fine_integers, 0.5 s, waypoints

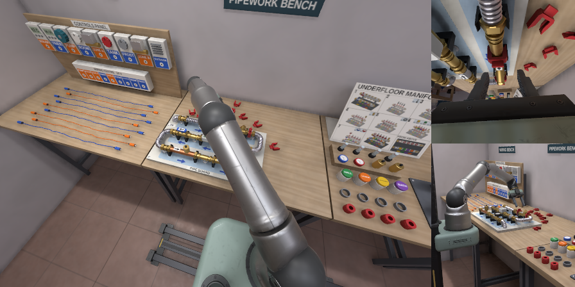R 590 284 112, 2 -64 -77, 100 3 1, 52. Base. Camera 3 170 708, 57 16 -81, 27 -96 0
59045,28439,11230,17864,18354,-6450,5156,0,0,0

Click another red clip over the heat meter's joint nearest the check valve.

69918,22834,9892,13622,20408,-5346,5156,-1,-63,-1
